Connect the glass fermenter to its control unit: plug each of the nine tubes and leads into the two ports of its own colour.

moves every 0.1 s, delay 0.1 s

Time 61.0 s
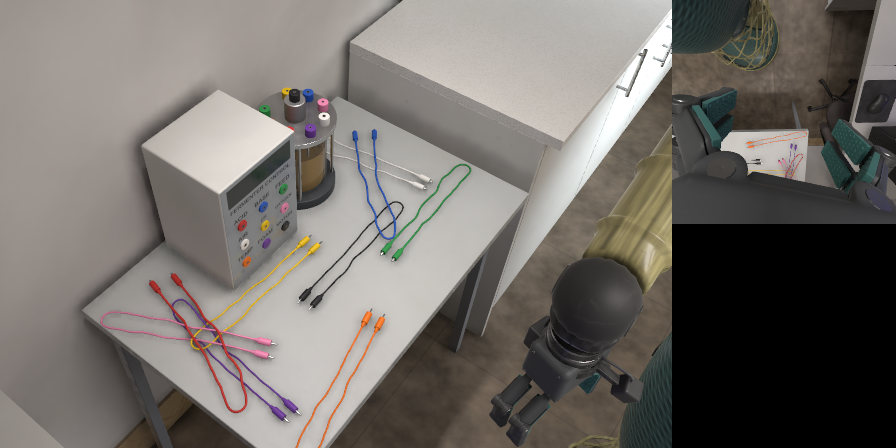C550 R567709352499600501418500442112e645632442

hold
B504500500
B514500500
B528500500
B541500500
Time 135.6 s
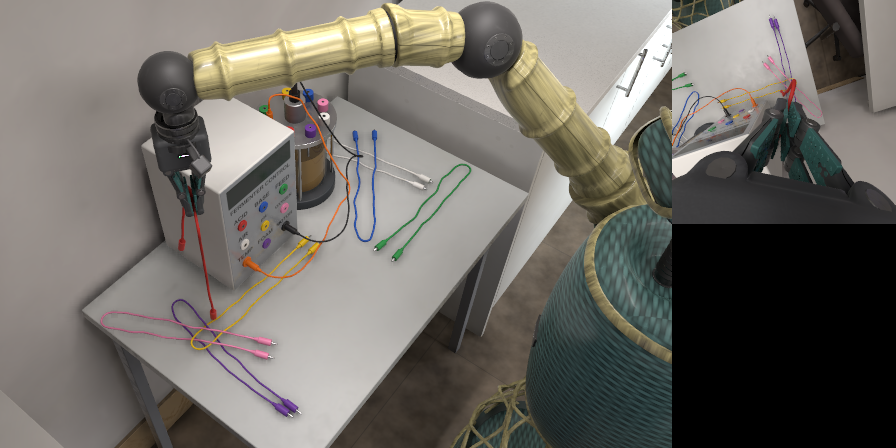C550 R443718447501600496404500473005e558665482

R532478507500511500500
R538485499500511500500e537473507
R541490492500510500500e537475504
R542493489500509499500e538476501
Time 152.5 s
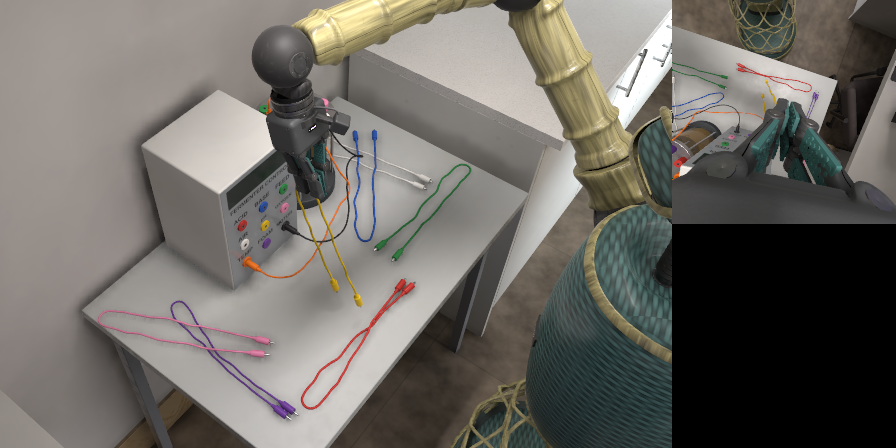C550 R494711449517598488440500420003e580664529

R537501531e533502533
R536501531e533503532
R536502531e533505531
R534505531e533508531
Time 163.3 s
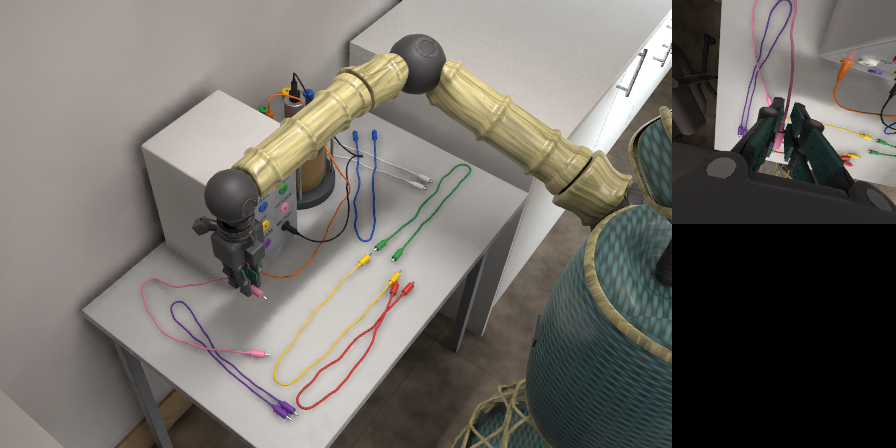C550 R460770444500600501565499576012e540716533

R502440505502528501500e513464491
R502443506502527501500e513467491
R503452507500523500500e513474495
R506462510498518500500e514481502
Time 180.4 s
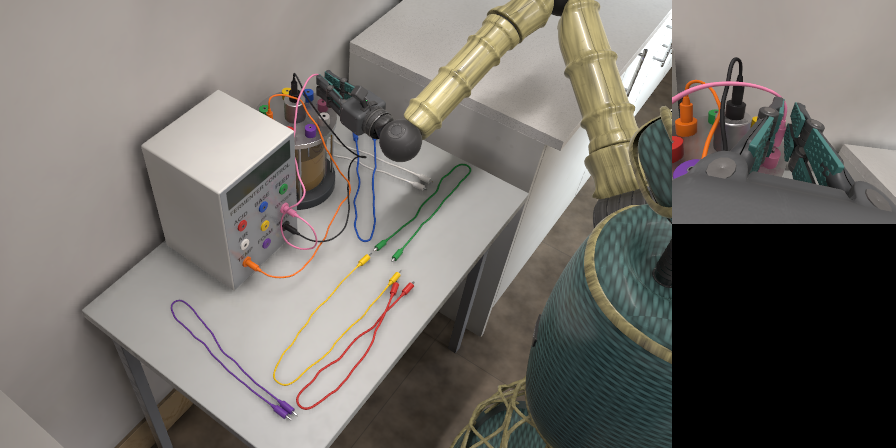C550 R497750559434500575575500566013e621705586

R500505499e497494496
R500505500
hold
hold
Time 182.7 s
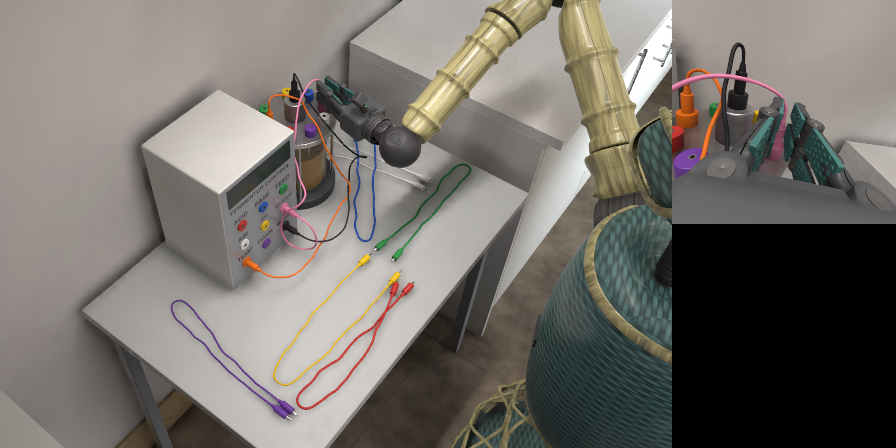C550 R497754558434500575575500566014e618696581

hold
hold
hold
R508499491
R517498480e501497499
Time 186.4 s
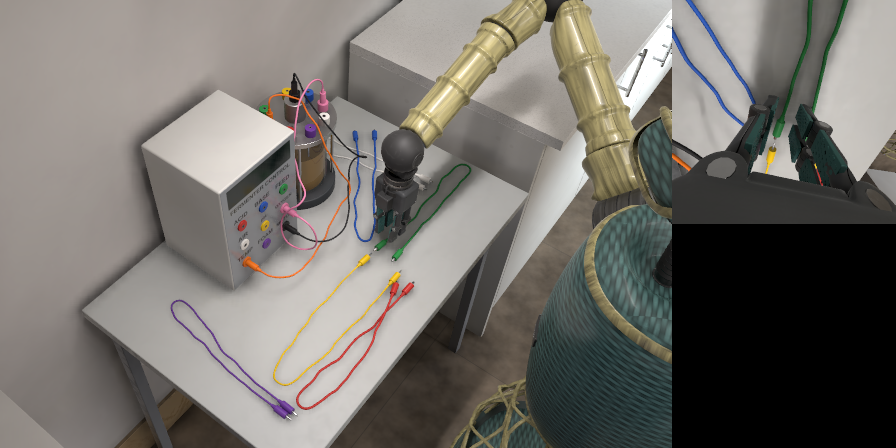C550 R534811510497600498573501432026e618710588

R500511499e497509502
R500511500500500500500e496505501
R500509499
R500506499
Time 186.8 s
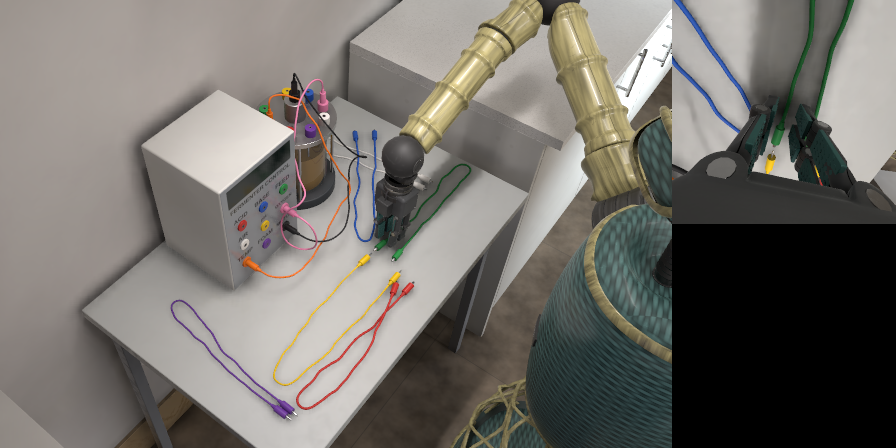C550 R534815509496600497573501431026e616712589

R500503500
hold
R500501500500500500474
hold
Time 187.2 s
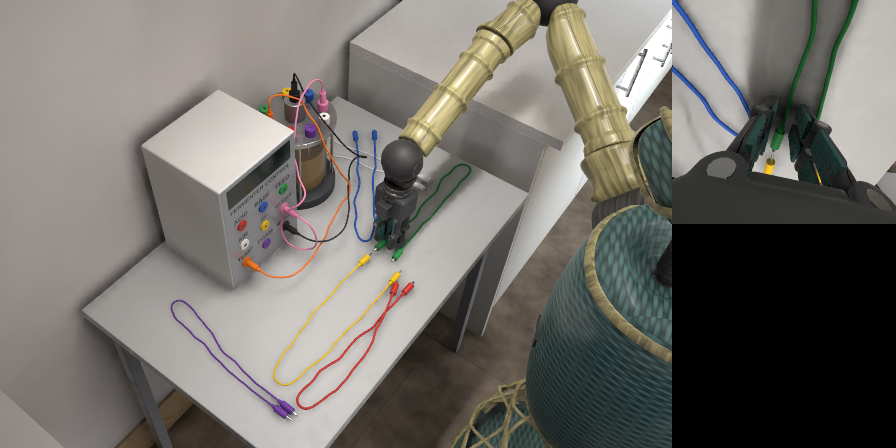C550 R534817509496600497573501431026e616713589

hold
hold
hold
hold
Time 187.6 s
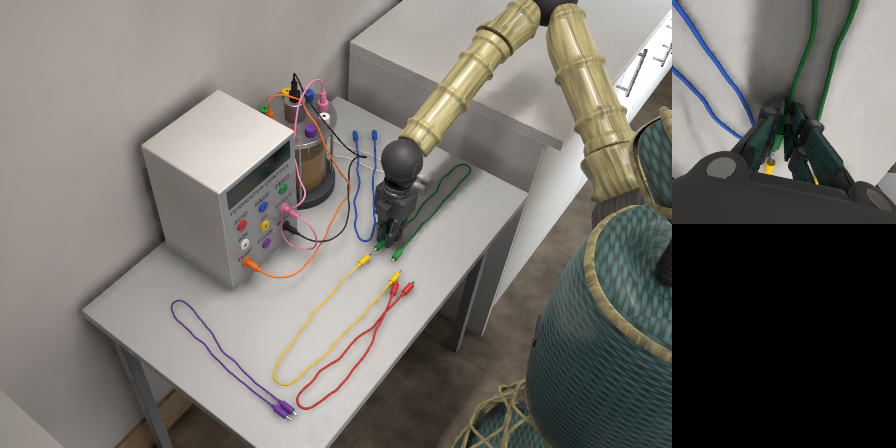C550 R534817510496600497573501431012e616713589

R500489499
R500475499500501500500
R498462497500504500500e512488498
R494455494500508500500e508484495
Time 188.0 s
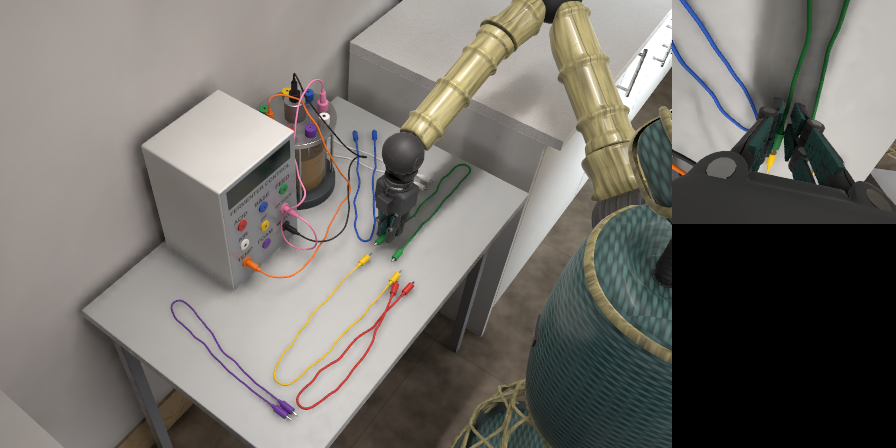C550 R534810509496600497572501430014e618711588

R486456489500518500500e496475487
R479462482500529500500e484468480
R474468478500535499500e476465474
R473472477500536500500e474466471
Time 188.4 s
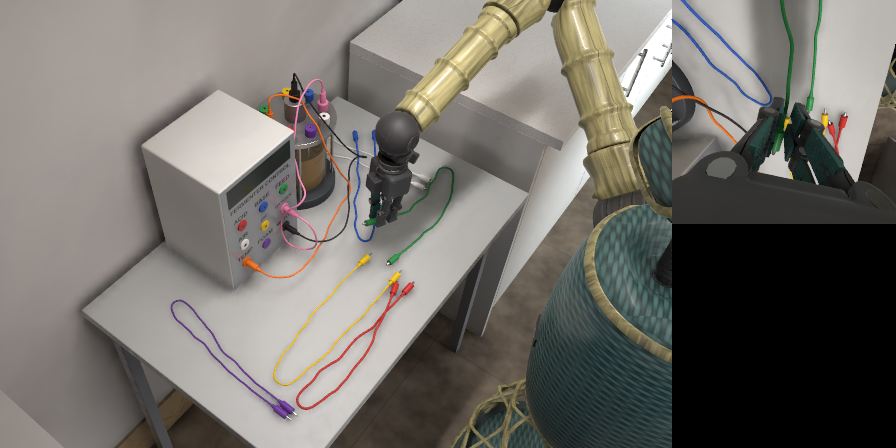C550 R527792504495600499545501411013e617700583

R473475477500537500500e475467470
R472477477500538500500e475468468
R470478478500538500500e476469466
R469479481500537501500e478471465
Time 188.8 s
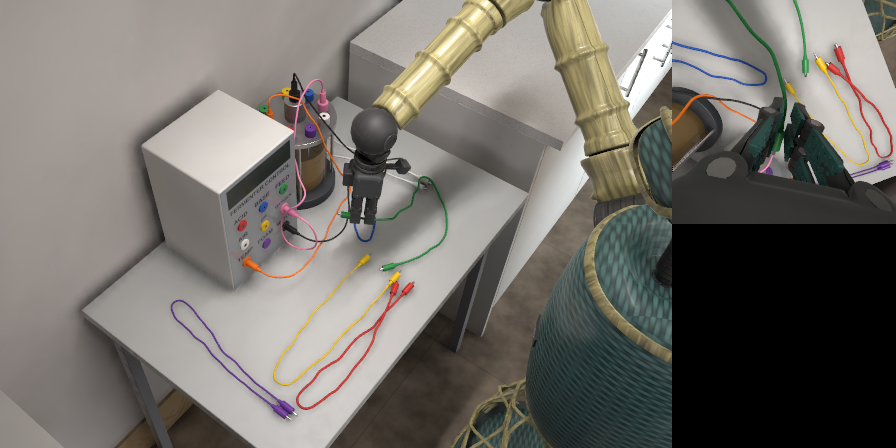C550 R515782494495600502490501401013e605686570

R468480486500534501500e480476468
R467483492499529501500
R466489503499520500500
R467494513500511500500e485501491
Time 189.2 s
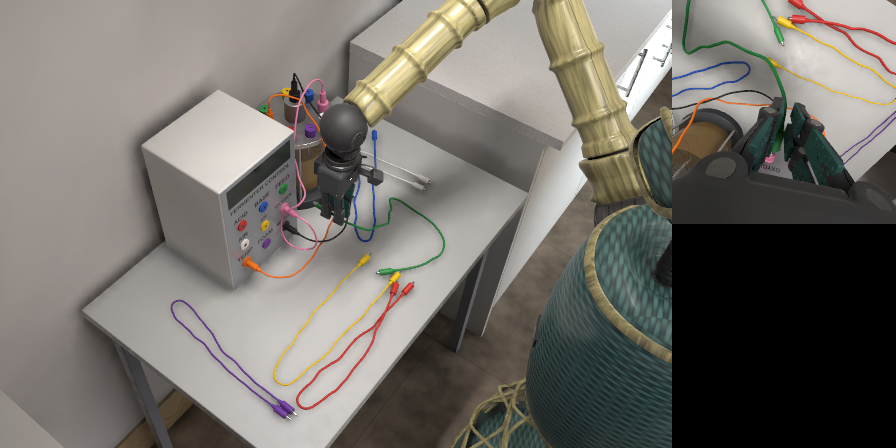C550 R501774489496600503445500416013e595675555

R475498515e489505498
R484500511e494504501
R492500506e497503501
R495499503
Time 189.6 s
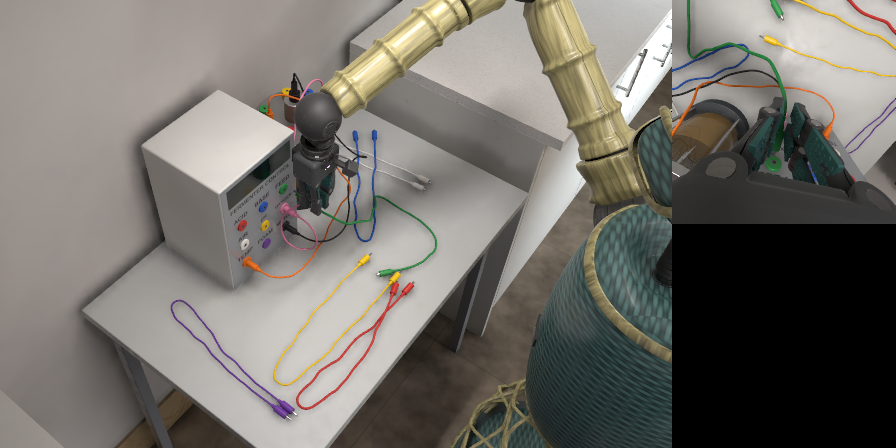C550 R491773495496600503440500420013e590676553

hold
hold
hold
hold
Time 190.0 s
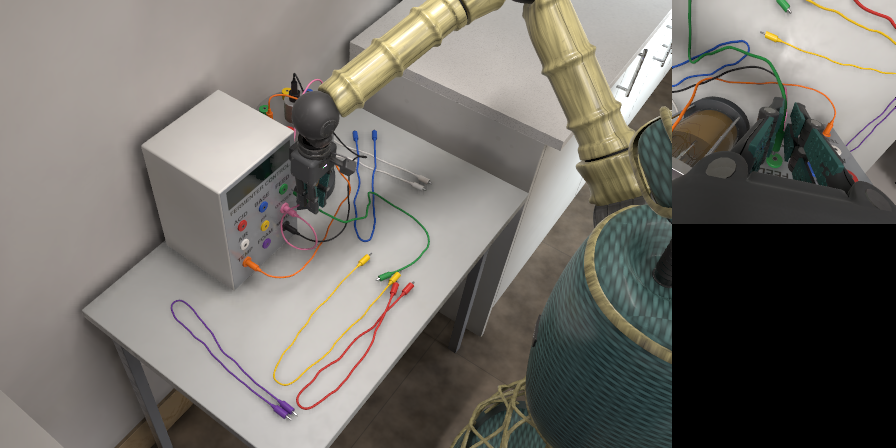C550 R490773495496600504440500420013e589677553

hold
R499501498498502497500
R497501497496502494500
R495501498496501495500
R495501499
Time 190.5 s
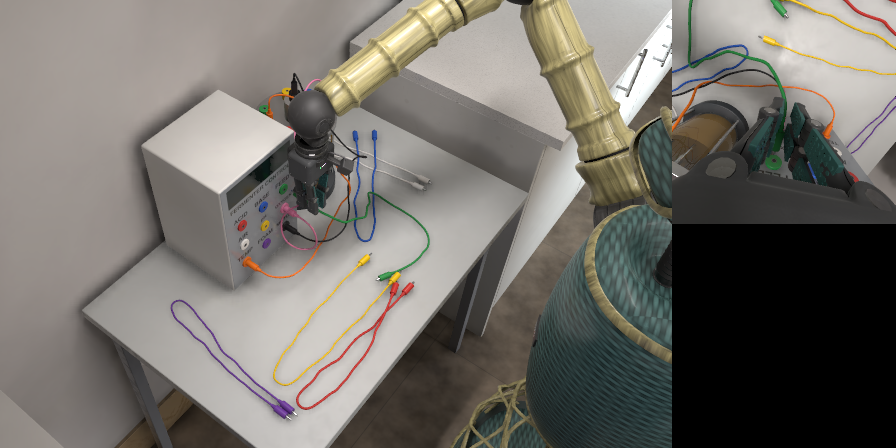C550 R490773495500600501439501421013e588678553

R496500501
R496500501
R496500502
R496500503
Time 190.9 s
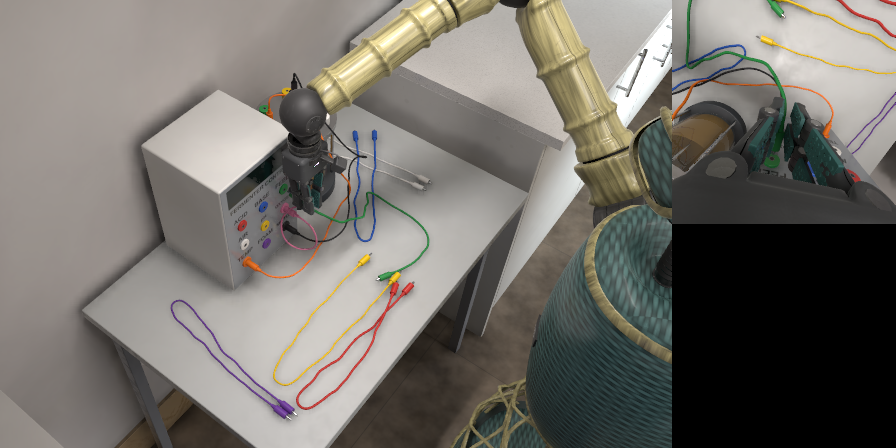C550 R488773495502600499439500421013e586679553

R496500503
R496500503501500501500
hold
R499499501
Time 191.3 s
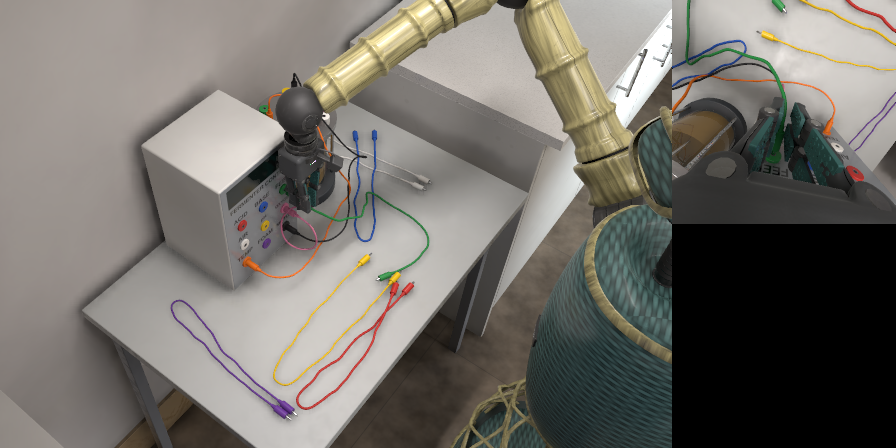C550 R486773496502600499439501421013e585679553

hold
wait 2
R498499501501501501500
R496498502502501502500
R495498504502500503500e502499500
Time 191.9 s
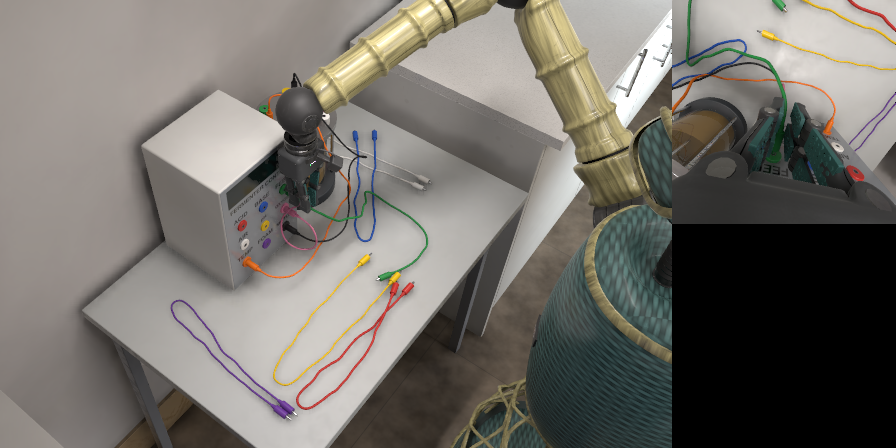C550 R486773496502600500439501421012e585679553

R494498505502500504500e502499501
R493497506502500504500e502498500
R491497507e500498499
R489498508e500499498
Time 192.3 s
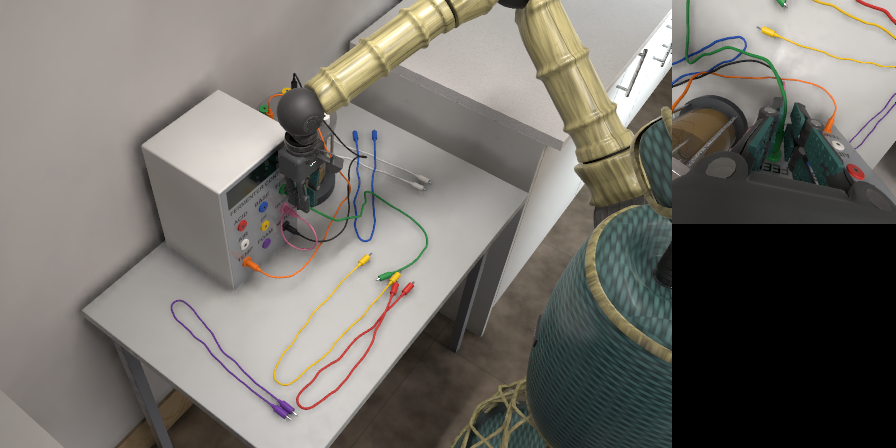C550 R485773497500600501439501421013e585679553

R488498509e499499498
R488499509e500499499
Re500499499
hold
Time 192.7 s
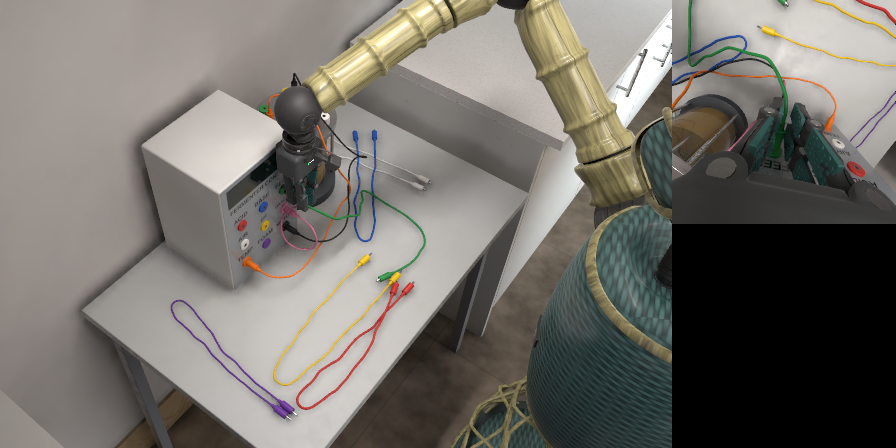C550 R484773497500600500439501421013e584680553

hold
R491499507502500503500
hold
R490500507503500505500
R489500507504500506500
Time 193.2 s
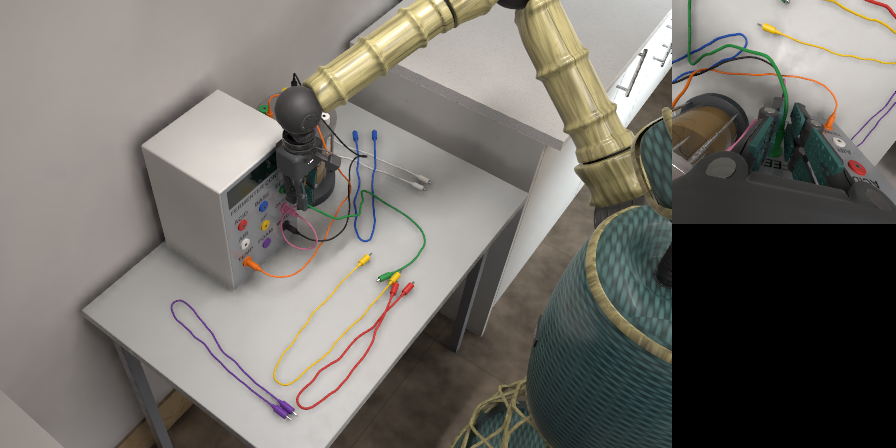C550 R484773498500600501438501421013e585680553

R488500508504500506500
R488499508504500505500
R488498507503501504500
R489497506502502504500
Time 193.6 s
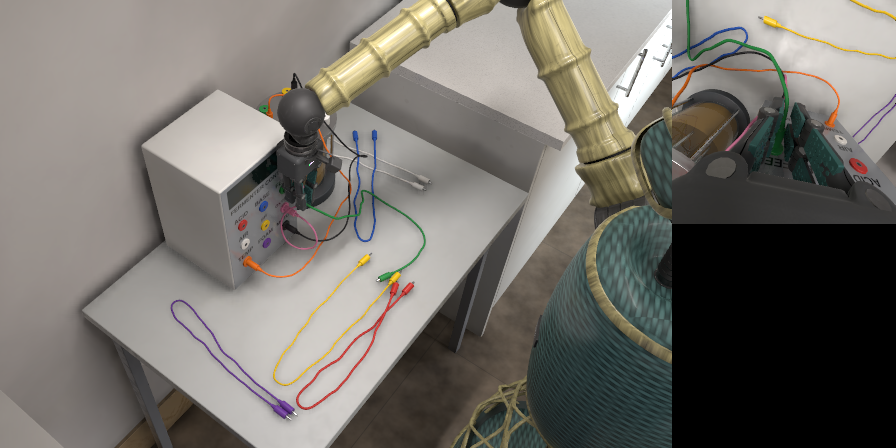C550 R484773498496600504438501421013e585678552

R490497506501500504500
R491496507502498504500
R491498507502497503500
R491499506502497503500
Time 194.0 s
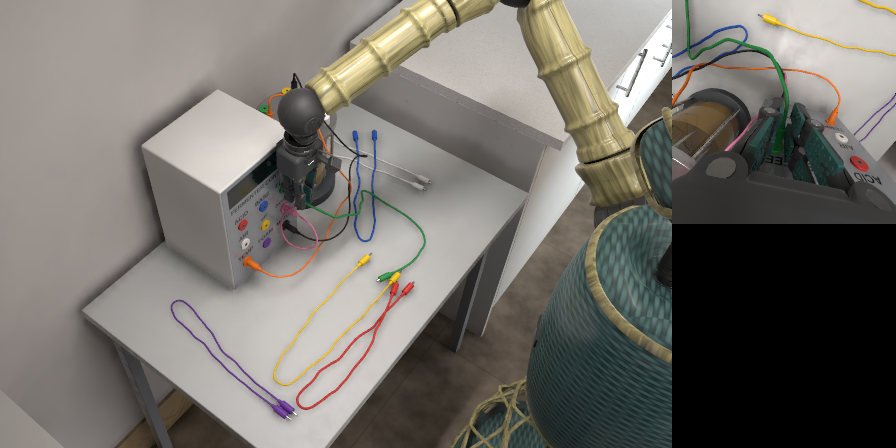C550 R483773499496600505438501422013e585678551

R491501505
R491502504501500503500
R491502504501502503500
R491503504
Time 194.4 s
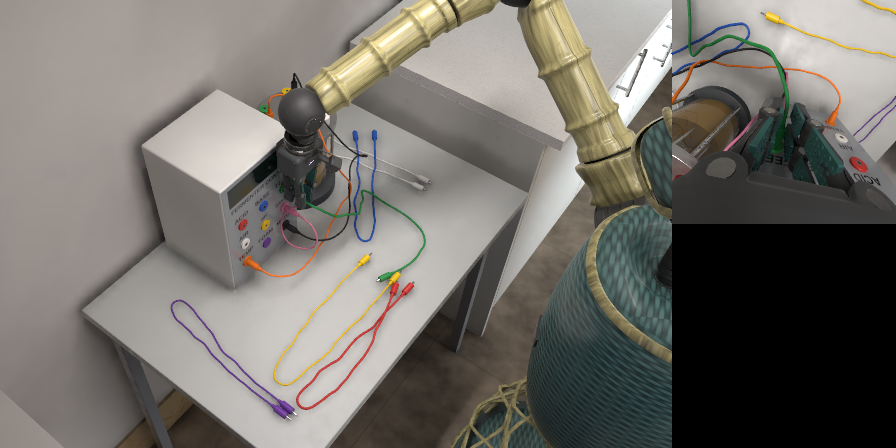C550 R483773499495600505439501421013e585678552

R491502504
R491501504
R491500504
R491500504501499502500e499503502
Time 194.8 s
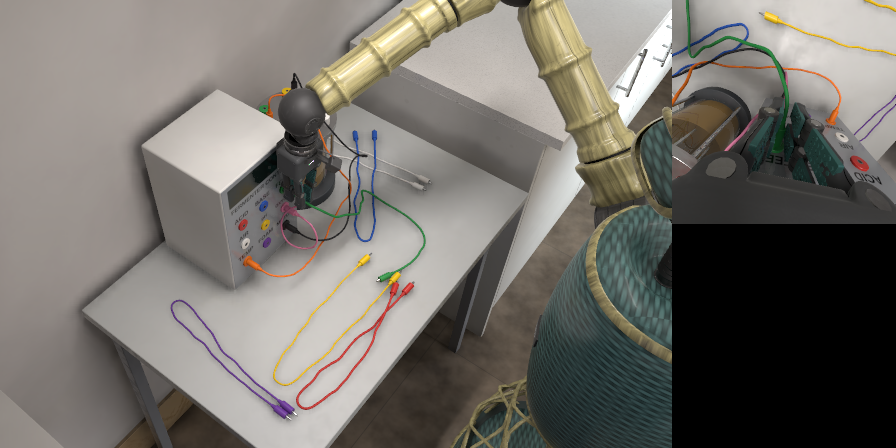C550 R483773499495600505438501422013e585677551

hold
hold
hold
hold
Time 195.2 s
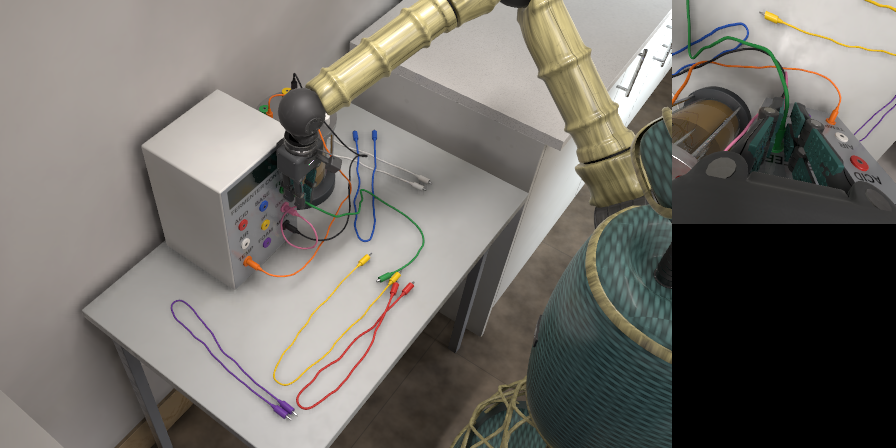C550 R483773499495600505438501421013e585678552

hold
hold
hold
hold
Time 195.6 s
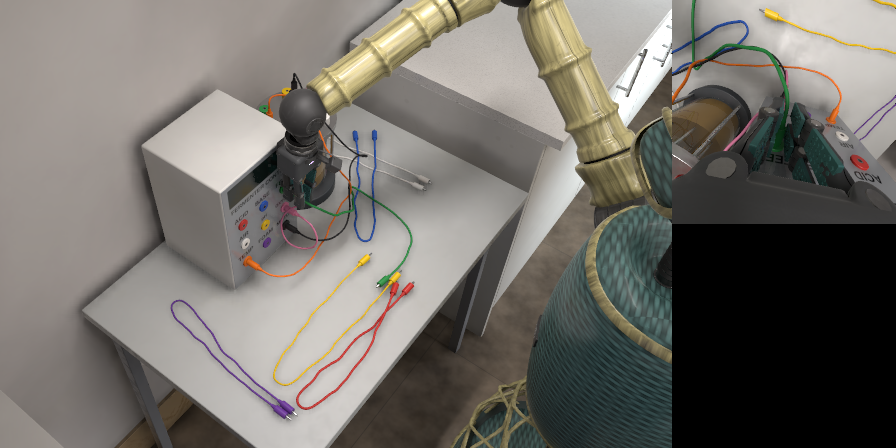C550 R483773499494600506438501421013e586678552

R495499501
R498499499
R500499497
R501499496500500500514
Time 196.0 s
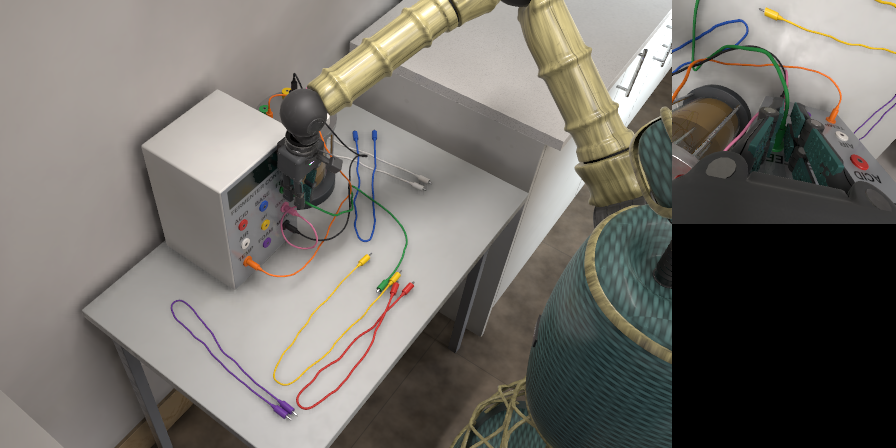C550 R483773499494600506438501421013e586677552

hold
hold
R501500499
hold
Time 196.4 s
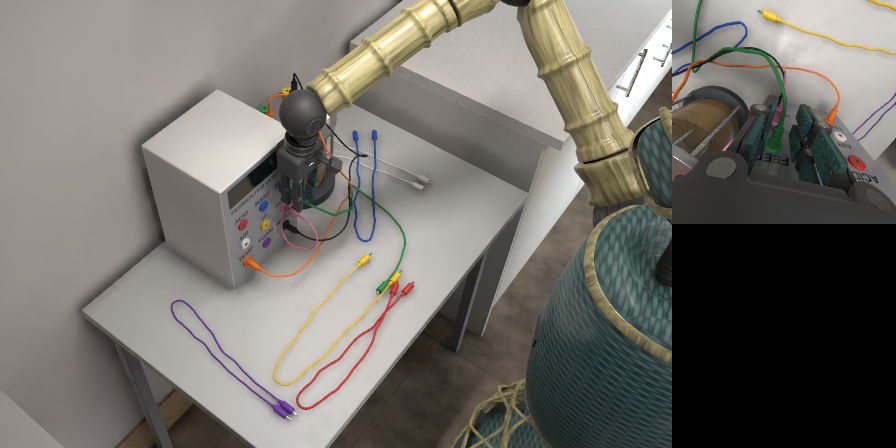C550 R483773498494600506438501421027e586677551

hold
hold
R503488496
R507477494e510492499
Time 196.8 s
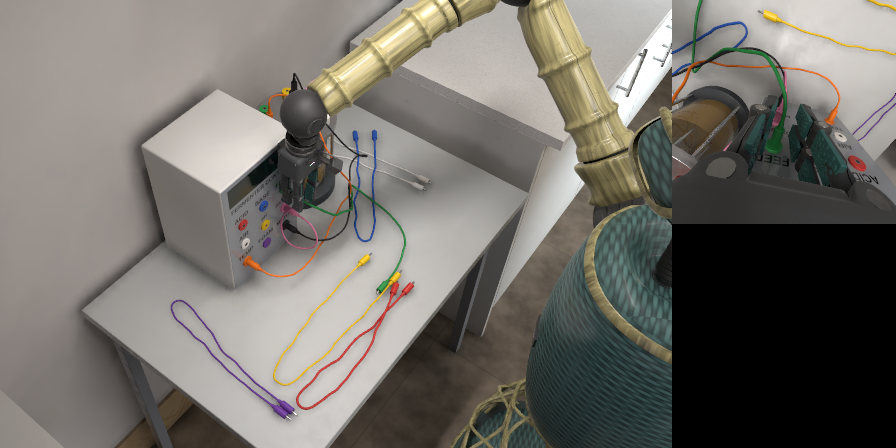C550 R483773498494600506438501421027e586677551

R513469492500497500500e515491502
R518470492500492499540e518493506
R525483494499483499500
R532498495499474498500
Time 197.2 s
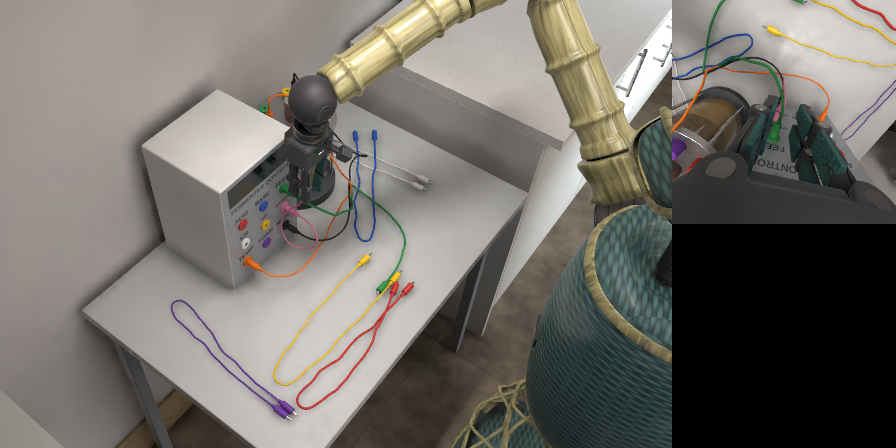C550 R489762495494600505443501418031e592674552

R538510498499467497500e519517528
R540516498499462497500e517524532
R540521499499461497500e515526530
R540524499500461496500e514525527
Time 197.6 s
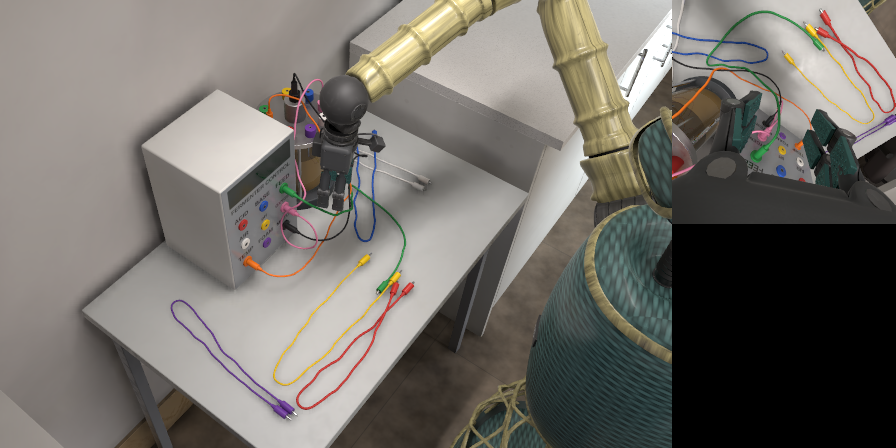C550 R504764494495600501487501401067e601680563

R540525500501461496500e512524524
R539527500501461497500e511524522
R538530501501462497500e510523520
R537533502501462497500e508524518
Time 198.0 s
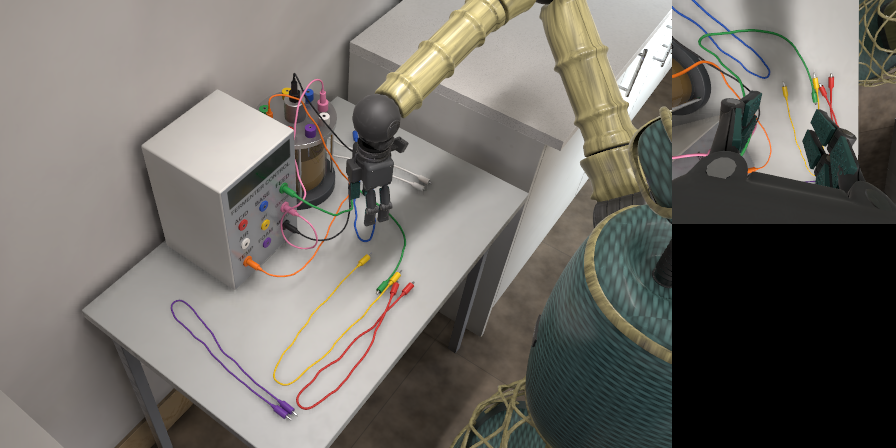C550 R521775494499600501545501411067e607690574

R535538503502464497500e506524517
R532543504502467498500e503524515
R522544504502476499500e497522511
R513543503501486499500e492519507
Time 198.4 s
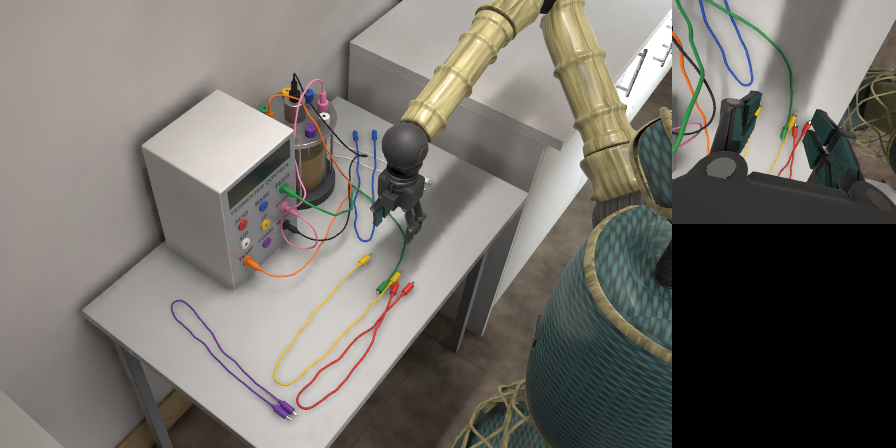C550 R537792495502600504585501447067e610701581

R506534502500494499500e491514504
R502521501e494508502
R501510500e497504501
R500505499e498503500
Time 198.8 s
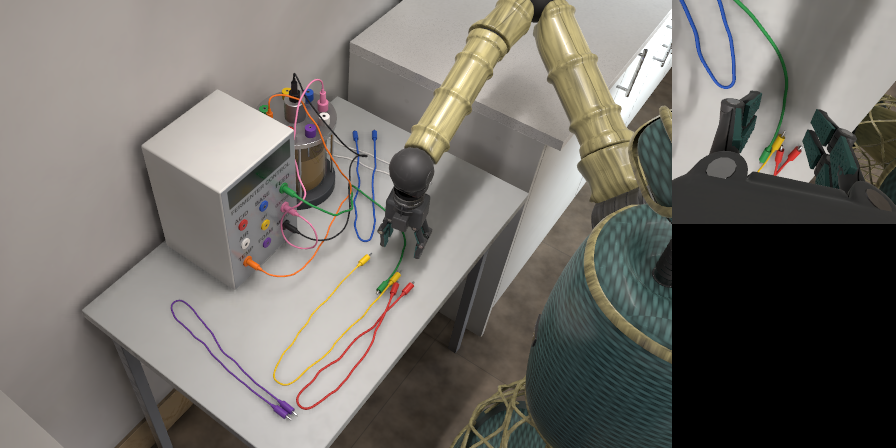C550 R540807496502600505591500459067e607707584

R500502500
R500501500
hold
hold
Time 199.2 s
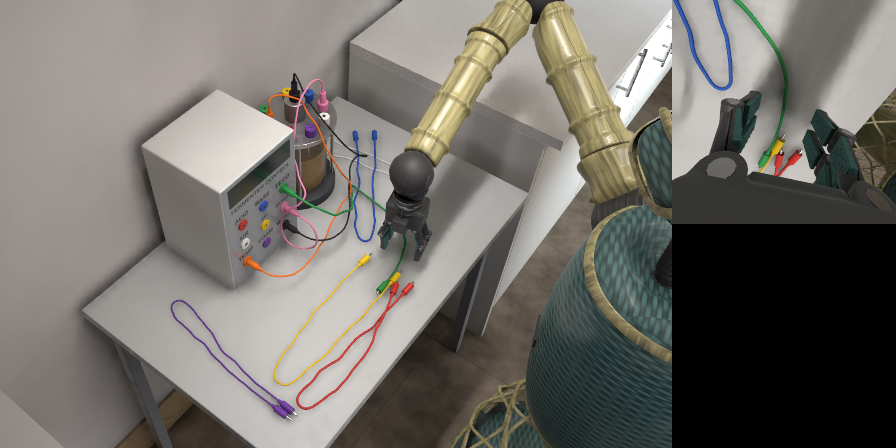C550 R541808496502600505591500459067e606708584

R500503500501498500460
R500507501501496501460
R500509501500495501460
R500509501500495500475
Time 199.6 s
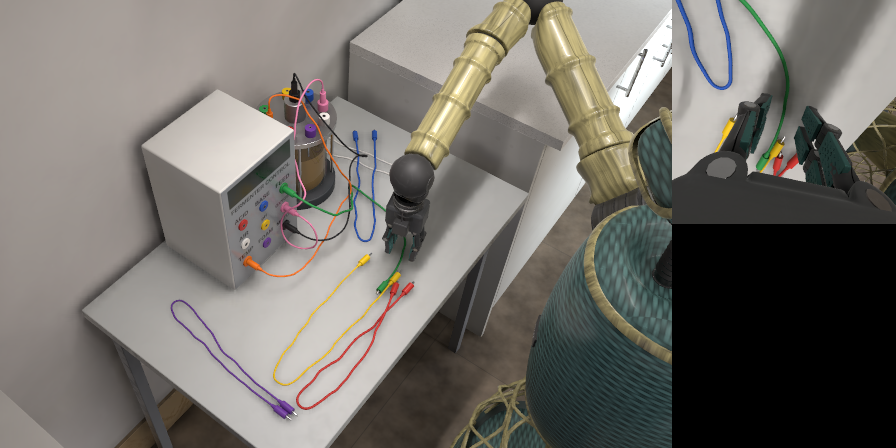C550 R540810496501600506593501462030e606708584

R500510500
R500511500
R501510500
R501508500
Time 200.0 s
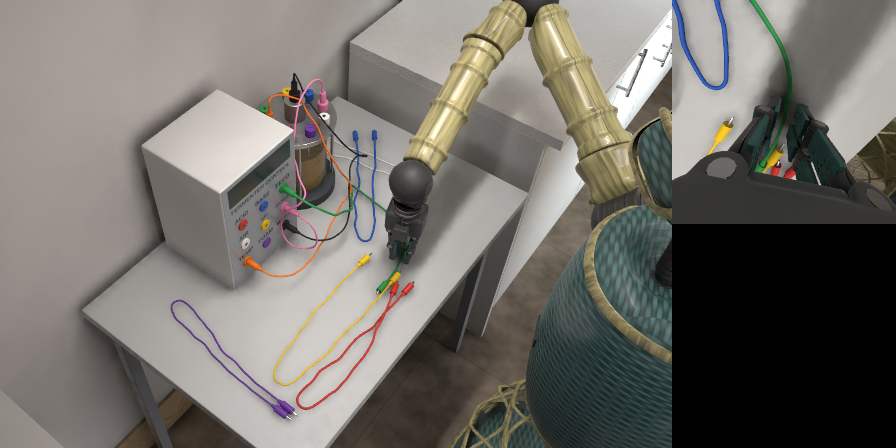C550 R541815497502600506594501465018e604710584

R500506500e498506502
R500504500
R500502500
hold
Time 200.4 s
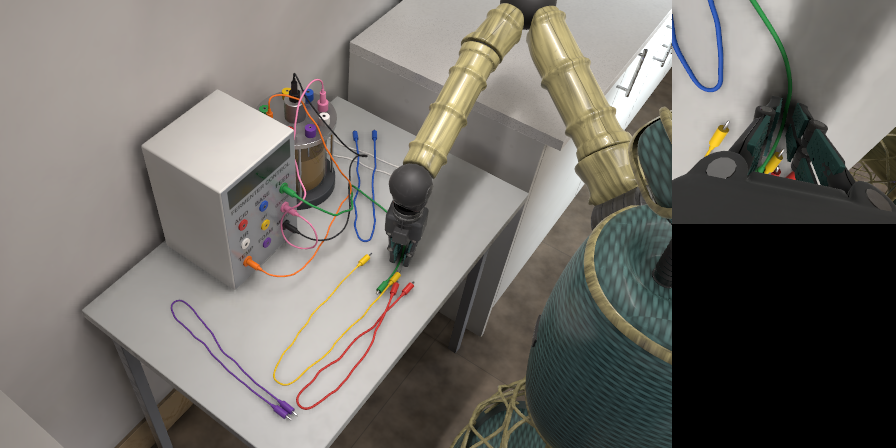C550 R541817497501600506594501465019e603712584

R500501500500500500491
R500501500500500500491
R500501500500500500485
hold
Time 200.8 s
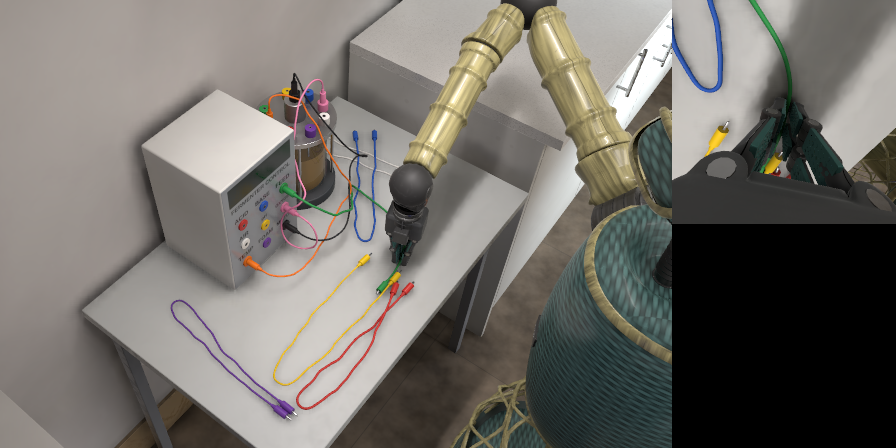C550 R541817497501600506594501465006e603712584

hold
hold
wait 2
R502494506
R505488515
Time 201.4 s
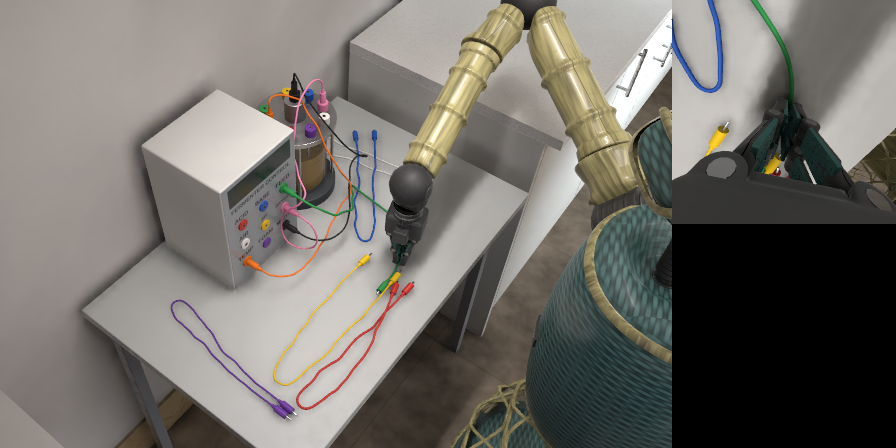C550 R541817497501600506594501465005e603712584

R509490527
R511497535e542516519
R509503531e535519517
R506505522
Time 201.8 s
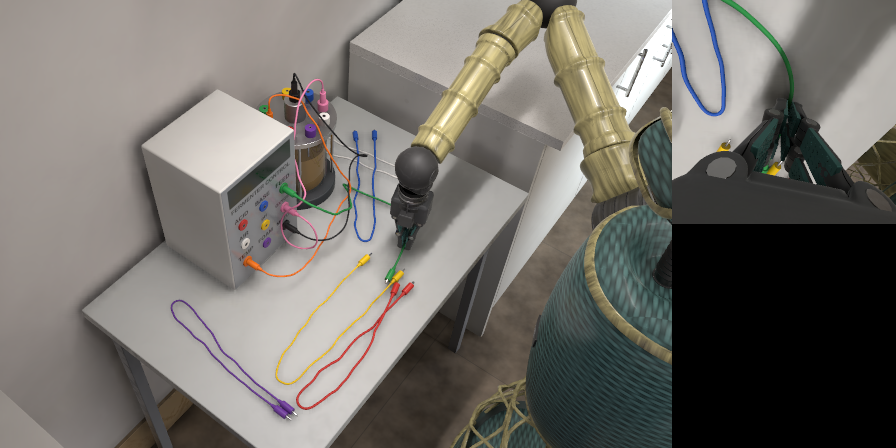C550 R544814508501600505594501465005e618716590

R503504513
R502502507501500500520
hold
hold
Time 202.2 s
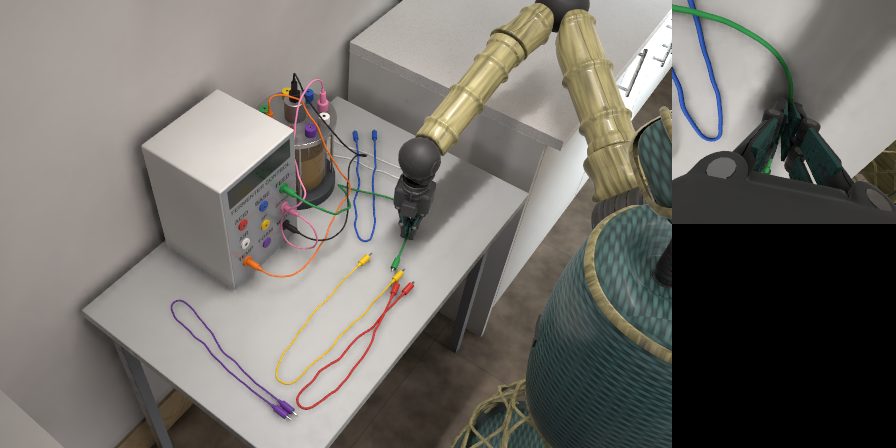C550 R546816515501600505594501465009e625720593

hold
hold
hold
hold
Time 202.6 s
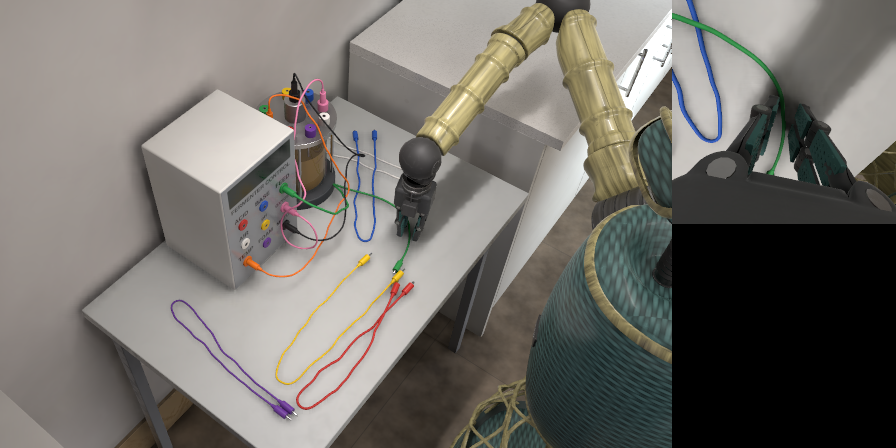C550 R546816515501600506594501465025e625720593

hold
hold
R500489499
R500477499
R500465497
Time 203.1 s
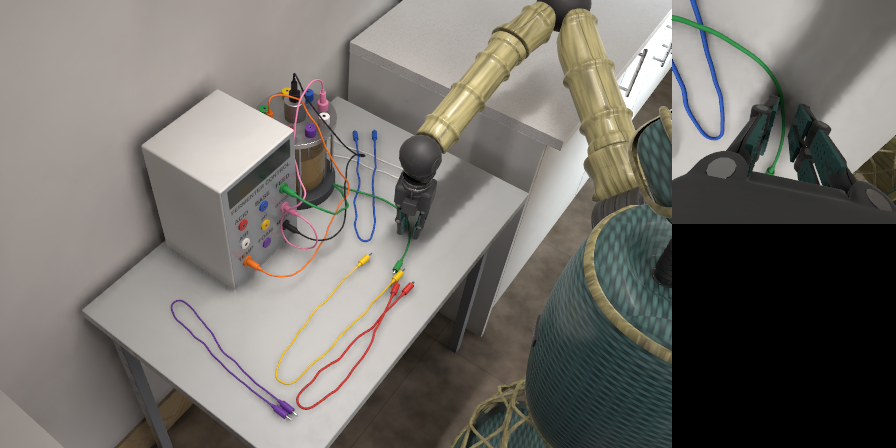C550 R546813515501600506594501465025e626719593

R499458496500500500540e510487497
R499458492499501500540e508488497
R499465487498502500537
R497476479496504501500
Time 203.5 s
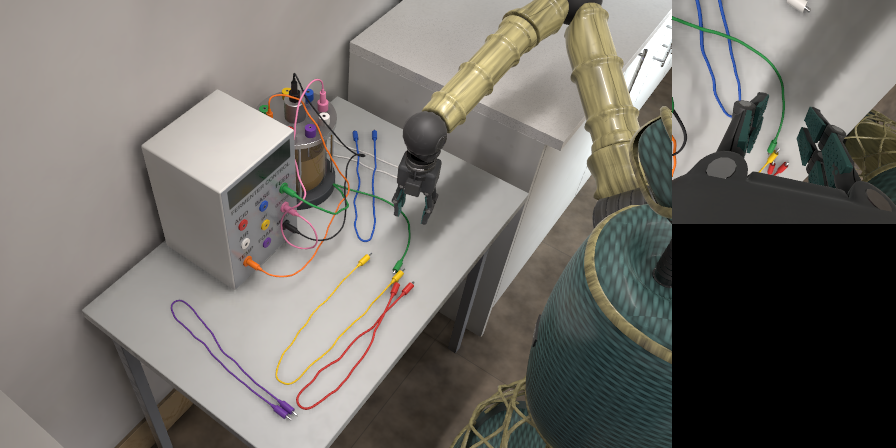C550 R546796512500600505593501464064e630714592

R496488472495506501500
R493505470495507502500
R491520472495506502500e476500496
R493531479495504502500
